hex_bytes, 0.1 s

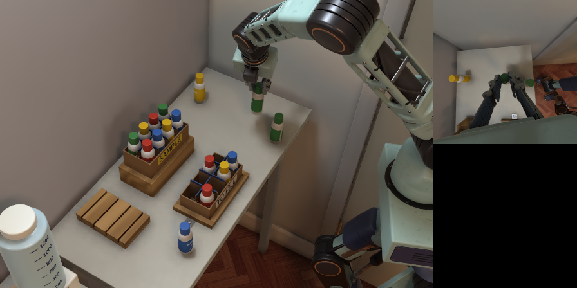R 139 992 1121, 15 91 40, 94 -1 -33, 22. Camera 1153, 2 74 68, 100 -3 0

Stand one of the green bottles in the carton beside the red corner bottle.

7D07EF7A8861806731E18
